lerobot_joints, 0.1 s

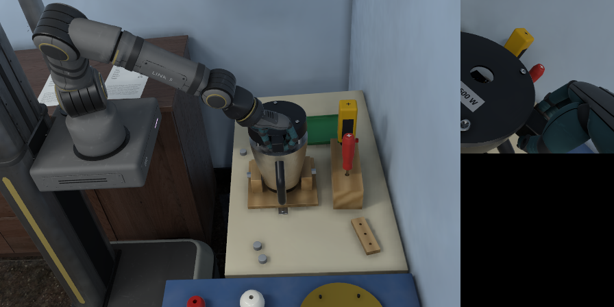R joints 71 29 58 110 -17 20 -10, 519 -104 218, 1 9 -100, 100 3 1, 21, tips 13 21 104, 17 54 105, 3 55 105. Torso joints 527. Base. Camera 550 -928 952, -13 73 -67, 99 6 -13
{"j1.pos": 70.7, "j2.pos": 29.5, "j3.pos": 58.2, "j4.pos": 110.3, "j5.pos": -16.7, "j6.pos": 19.6, "j7.pos": -9.9, "grip.pos": 26, "thumb_x.pos": 12.6, "thumb_y.pos": 21.2, "thumb_z.pos": 104.4, "index_x.pos": 17.0, "index_y.pos": 54.3, "index_z.pos": 105.1, "middle_x.pos": 3.3, "middle_y.pos": 54.5, "middle_z.pos": 105.0, "t1.pos": 527.1, "forward.pos": 0.0, "left.pos": 0.0, "turn_left.pos": 0.0}

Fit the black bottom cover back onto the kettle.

{"j1.pos": 70.3, "j2.pos": 29.9, "j3.pos": 57.8, "j4.pos": 110.3, "j5.pos": -16.9, "j6.pos": 19.2, "j7.pos": -9.9, "grip.pos": 7, "thumb_x.pos": 14.9, "thumb_y.pos": 41.0, "thumb_z.pos": 97.6, "index_x.pos": 16.8, "index_y.pos": 40.5, "index_z.pos": 100.4, "middle_x.pos": 3.7, "middle_y.pos": 48.1, "middle_z.pos": 102.2, "t1.pos": 527.1, "forward.pos": 0.0, "left.pos": 0.0, "turn_left.pos": 0.0}
